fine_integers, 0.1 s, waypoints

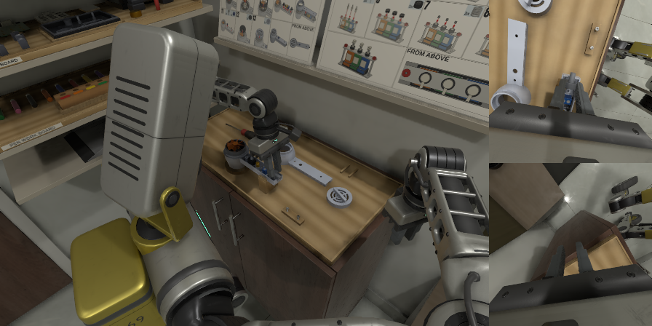R 482 -202 130, 0 0 -100, -97 23 0, 22. L 381 143 111, 4 -17 -98, -98 -22 0, 19. Base. Camera 54 -359 683, 32 68 -67, 87 -49 -9
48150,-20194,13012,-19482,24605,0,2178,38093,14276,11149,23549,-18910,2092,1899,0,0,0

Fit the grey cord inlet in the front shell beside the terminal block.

48107,-20243,13045,-19399,24702,-17,2178,38089,14247,10867,23692,-18763,2112,1307,-3,4,0
